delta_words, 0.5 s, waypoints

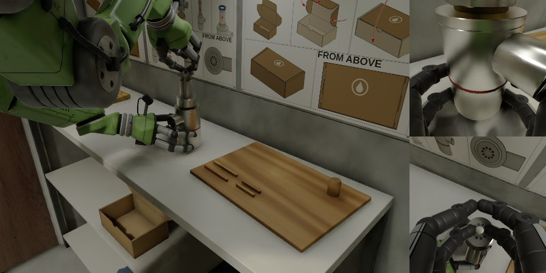R -53 200 813, 24 74 63, 94 -1 -35, 0, tips 18 -7 146, 18 7 145, -18 15 147, -18 -10 147. L -57 394 803, 95 27 17, 17 0 -98, 56, tips 18 37 146, 18 -35 146, -18 -36 146, -18 38 146. Base. Camera 426, -1 45 89, 100 3 0

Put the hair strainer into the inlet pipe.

R down 11 tipaway 1t500501499i500497499m500493498r500507497 L right 0 tipright 1 close 15t500468490i500546480m499547480r499453482 B500500500
